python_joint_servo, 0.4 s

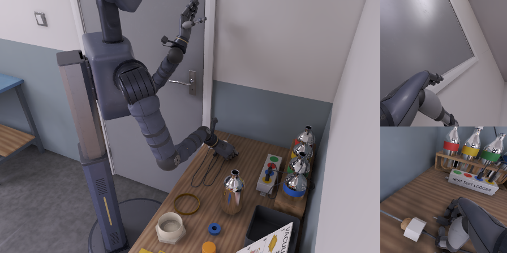R joints 12 8 -41 77 -28 -61 109, 535 -93 -1, 32 28 -91, 65 -76 -1, 16, tips 17 25 106, 17 69 108, 6 44 75, -10 40 66, -21 39 59. L joints 30 12 -40 133 -86 -56 141, 450 109 694, 69 -35 64, -2 -89 -47, 96, tips 15 12 123, 21 -106 124, 4 -106 125, -13 -107 122, -28 -104 102. Torso joints 796. Base. Camera -112 -1081 987, 33 75 -57, 92 -40 0
right.servo_j([0.202, 0.138, -0.712, 1.346, -0.480, -1.070, 1.909])
right.gripper.move(0.016)
right.move_thumb(0.017, 0.025, 0.106)
right.move_index(0.017, 0.069, 0.108)
right.move_middle(0.006, 0.044, 0.075)
right.move_ring(-0.010, 0.040, 0.066)
right.move_little(-0.021, 0.039, 0.059)
left.servo_j([0.528, 0.215, -0.703, 2.319, -1.497, -0.972, 2.470])
left.gripper.move(0.096)
left.move_thumb(0.015, 0.012, 0.123)
left.move_index(0.021, -0.106, 0.124)
left.move_middle(0.004, -0.106, 0.125)
left.move_ring(-0.013, -0.107, 0.122)
left.move_little(-0.028, -0.104, 0.102)
torso.move(0.796)
base.move(0.000, 0.000, 0.000)

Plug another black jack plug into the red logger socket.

right.servo_j([0.203, 0.135, -0.711, 1.333, -0.484, -1.062, 1.913])
right.gripper.move(0.009)
right.move_thumb(0.018, 0.030, 0.106)
right.move_index(0.017, 0.063, 0.108)
right.move_ring(-0.010, 0.041, 0.066)
left.servo_j([0.528, 0.215, -0.703, 2.318, -1.497, -0.972, 2.471])
